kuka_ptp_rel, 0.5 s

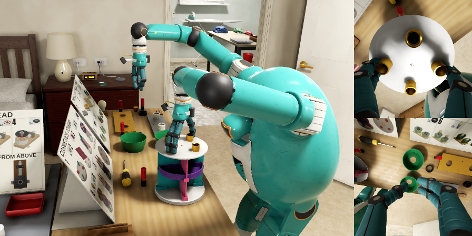R joints 118 92 -90 96 -69 96 -74, 450 -390 1101, 0 1 -100, 23 -97 0, 18, tips 0 -18 145, 12 17 146, -12 17 147. L joints 117 41 -83 113 -72 80 -40, 347 -3 1006, -3 0 -100, -71 -71 1, 126, tips 0 75 145, 12 -75 145, -12 -72 146. Torso joints 462. Base. Camera 628 1048 1524, -22 -90 -37, -97 23 3

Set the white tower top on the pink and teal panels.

R: PTP_REL {A1 -0.01, A2 -0.05, A3 -0.01, A4 -0.06, A5 0.00, A6 0.00, A7 -0.01}
L: PTP_REL {A1 -0.69, A2 -0.35, A3 -0.53, A4 0.22, A5 -0.98, A6 -0.60, A7 0.32}
L: GRIP(116.1)
L: SET_thumb({thumb_x 0.0, thumb_y 34.3, thumb_z -5.0})
L: SET_index({index_x 0.0, index_y -27.8, index_z -5.7})
L: SET_middle({middle_x 0.0, middle_y -25.1, middle_z -4.3})
